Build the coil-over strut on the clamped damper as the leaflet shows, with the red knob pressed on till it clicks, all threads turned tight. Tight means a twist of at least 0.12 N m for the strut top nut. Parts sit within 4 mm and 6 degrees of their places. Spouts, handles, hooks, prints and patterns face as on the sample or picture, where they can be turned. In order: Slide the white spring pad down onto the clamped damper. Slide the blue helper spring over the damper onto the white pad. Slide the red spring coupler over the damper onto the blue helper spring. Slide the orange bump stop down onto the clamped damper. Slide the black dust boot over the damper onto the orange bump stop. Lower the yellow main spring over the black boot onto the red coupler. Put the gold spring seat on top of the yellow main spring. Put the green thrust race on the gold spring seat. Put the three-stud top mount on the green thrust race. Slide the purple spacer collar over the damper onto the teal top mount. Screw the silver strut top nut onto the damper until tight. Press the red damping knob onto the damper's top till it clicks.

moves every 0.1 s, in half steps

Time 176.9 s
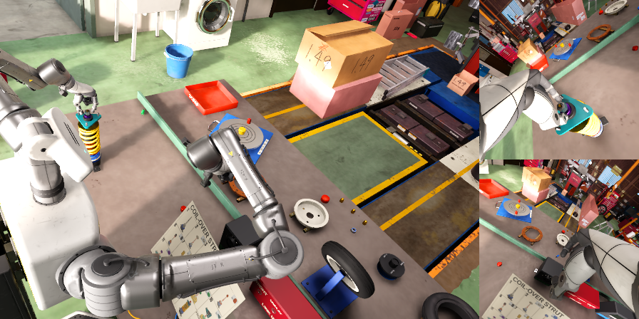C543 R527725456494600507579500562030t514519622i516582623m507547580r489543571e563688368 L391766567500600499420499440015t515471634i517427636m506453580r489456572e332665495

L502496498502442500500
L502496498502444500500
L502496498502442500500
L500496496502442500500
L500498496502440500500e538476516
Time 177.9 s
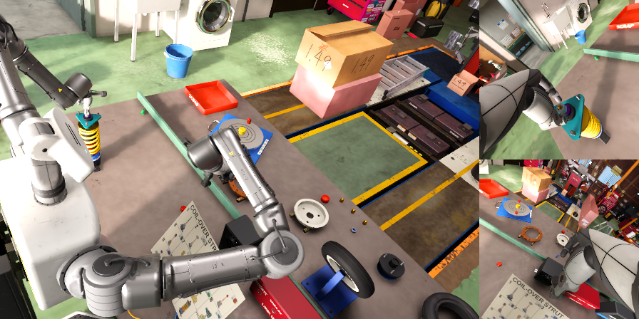C543 R528725456494600507579500562030t514519622i516582623m507547580r489543571e563688368 L391766567501600500532500405016t515472634i517427636m506453580r489456572e346654502

hold
hold
hold
L500496498
hold
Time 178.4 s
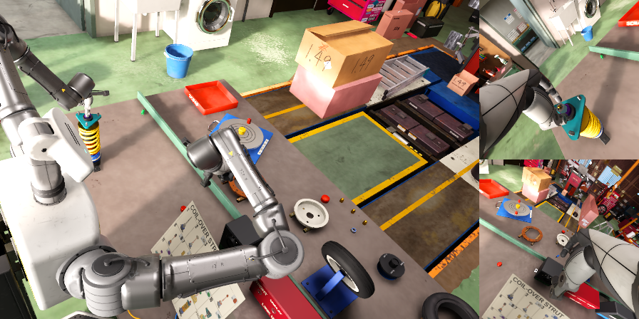C543 R527725456494600507579500562030t514519622i516582623m507547580r489543571e563688368 L391766567500600500536500407016t515472634i517427636m506453580r489456572e346656503

L500496498500498500500t500498500i499504499
L500496496500490500500t501496500i500506499
L499494494500488500500i500506500
L499494494500496500500t500496500
L500496496500518500500t500497500i500504500
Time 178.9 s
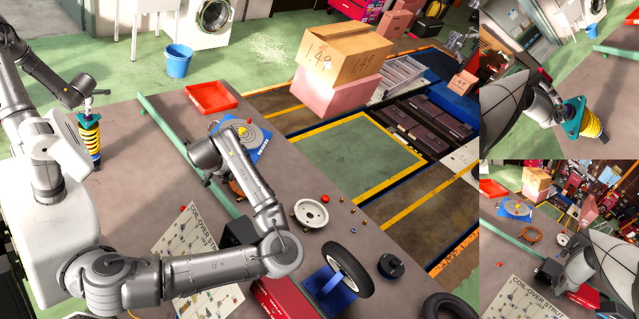C543 R527725456494600507579500562030t514519622i516582623m507547580r489543571e563688368 L392765567500600500539500408009t516467634i517433636m506453580r489456572e346656504

L500496500502560500500t500497500i500503500
L500496500502594500500t500499500
L498496496500606500500t501490497i502510497m500500498r500500498
L495498494500604500500t502480494i503518493m500500496r500500497
L493500495500590500500t503476491i504521491r500500497
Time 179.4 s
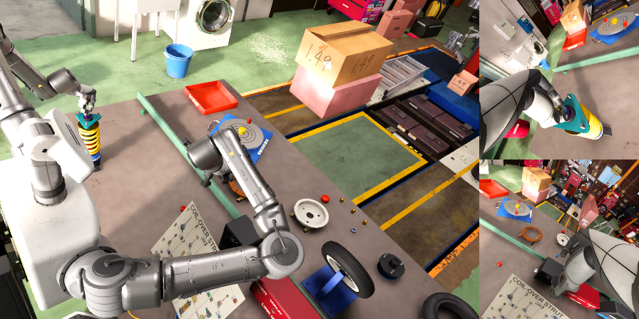C543 R528725456494600507579500562030t514519622i516582623m507547580r489543571e563688368 L393765567500600501462501408006t516467634i518437635m506453578r489456569e342652497

L492500497498576500500t502476492m500500497r500500497
L492500497498566500500t502475492i503520492m500500497r500500497
L494500499498576500500t502476492m500500497r500500497e468554501
L494500501500594500500t503477492m500500497r500500497
L494500503500608500500t502480493i502520492m500500497r500499497
